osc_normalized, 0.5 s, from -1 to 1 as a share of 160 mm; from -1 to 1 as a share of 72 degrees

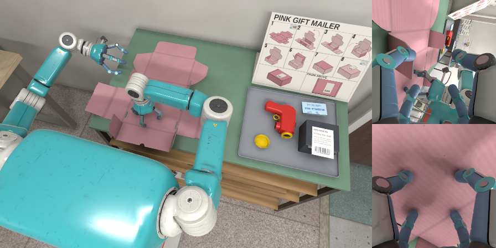R 391 24 835, 0 0 -100, -100 -6 0, 80, tips 0 -47 123, 47 0 123, 0 47 123, -46 0 123. L 548 179 948, 9 -93 -35, 82 -13 56, 69, tips 0 41 123, 41 0 123, 0 -41 123, -41 0 123. Base. Camera -16 -289 1723, 42 15 -90, 29 -96 -2

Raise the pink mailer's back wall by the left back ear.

[0.000, 0.000, 0.000, 0.000, 0.000, 0.000, -0.31, 0.000, 0.000, 0.000, 0.000, 0.000, 0.000, 0.000, 0.000, 0.000, -0.009, 0.000, -0.004, 0.434, -0.144, -0.200, -0.091, -0.100, -0.055, -0.10, 0.000, 0.000, 0.000, 0.000, 0.000, 0.000, 0.000, 0.000, 0.000, 0.000, 0.000, 0.000, 0.000, 0.000, 0.000]
